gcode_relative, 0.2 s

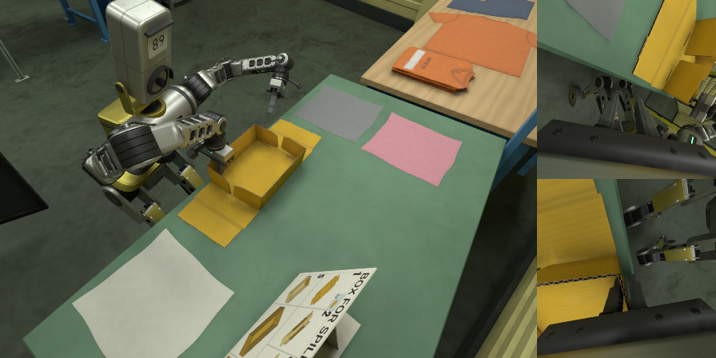R 267 12 841, -4 0 -100, -99 14 4, 12. L 282 395 838, 8 -71 -70, 8 -70 71, 29. Base. Camera 729 -552 1622, -28 59 -76, 89 45 2

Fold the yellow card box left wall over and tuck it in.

T1 G91 G1 X4.0 Y1.5 Z-1.4 A0.0 B-1.5 C-0.5 S8.1
